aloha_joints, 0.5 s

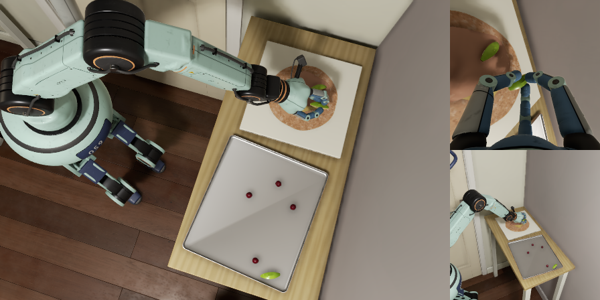R joints -36 35 98 7 -14 49, 560 435 76, 64 49 -59, 76 -51 39, 12, tips 0 -16 147, 8 4 145, -15 10 147. Torso joints 253. Base. Camera 567 -29 1036, -15 20 -97, 82 58 0
[-0.632, 0.617, 1.703, 0.117, -0.242, 0.851, 0.09, 0.000, -0.016, 0.147, 0.008, 0.004, 0.145, -0.015, 0.010, 0.147, 0.253, 0.000, 0.000, 0.000]

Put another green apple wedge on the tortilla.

[-0.660, 0.694, 1.652, 0.142, -0.209, 0.823, 0.00, 0.000, -0.012, 0.146, 0.007, 0.004, 0.145, -0.012, 0.004, 0.145, 0.253, 0.000, 0.000, 0.000]
